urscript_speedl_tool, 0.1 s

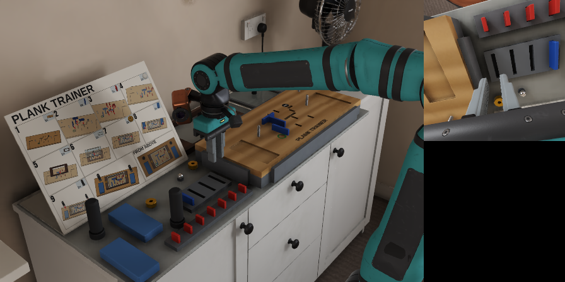R -8 694 1121, 0 100 1, -65 1 -76, 20. Camera 792, -1 50 86, 100 3 0

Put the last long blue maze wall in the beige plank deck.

speedl(in_tool([0.006, 0.226, 0.046, 0.00, 0.00, 0.00]), a=5)
rq_move(209)
